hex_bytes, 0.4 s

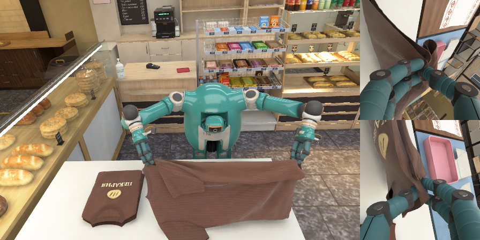R -168 698 774, 36 70 -62, -18 -60 -78, 0, tips 0 -6 146, 12 9 148, -12 6 147. L 448 699 742, -40 70 -60, 11 -61 -79, 0, tips 0 10 145, 12 -3 146, -12 -2 148. Base. Camera 1910, -3 54 84, 100 5 0

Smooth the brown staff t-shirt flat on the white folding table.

7885077F1A067DA862FEF80080080080080080080080080086A5167EDA06812799FFF800800800800800800800800800800800800
